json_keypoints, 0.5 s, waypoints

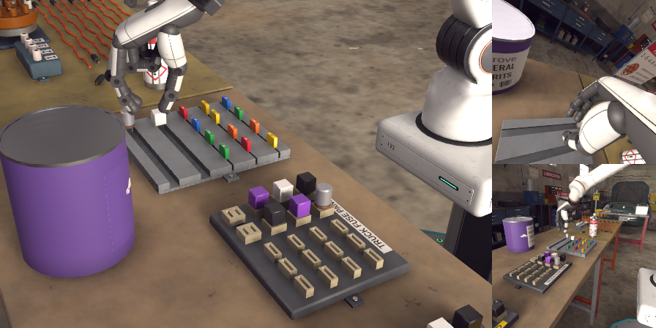R 669 -159 83, 3 -1 -100, 83 -56 3, 30, tips 21 40 177, 34 92 178, 8 92 178, -14 57 94, -30 55 84. Base. Camera 1001 733 532, -43 -74 -52, -87 50 2
{"arm": {"points": [666.2, -157.7, 203.3, 648.6, -145.3, 82.6, 690.2, -173.2, 84.1], "thumb": [21.5, 40.5, 176.6], "index": [33.8, 91.9, 178.2], "middle": [8.5, 91.7, 177.5], "ring": [-13.9, 57.1, 93.7], "little": [-30.5, 55.0, 84.1]}, "base": [0.0, 0.0, 0.000]}

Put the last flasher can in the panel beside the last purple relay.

{"arm": {"points": [677.3, -235.0, 179.5, 663.0, -222.7, 58.3, 700.1, -256.2, 60.9], "thumb": [21.2, 40.1, 176.9], "index": [33.8, 91.6, 178.1], "middle": [8.5, 91.8, 177.5], "ring": [-14.0, 57.2, 93.9], "little": [-29.7, 55.0, 83.7]}, "base": [0.3, 0.0, 0.000]}
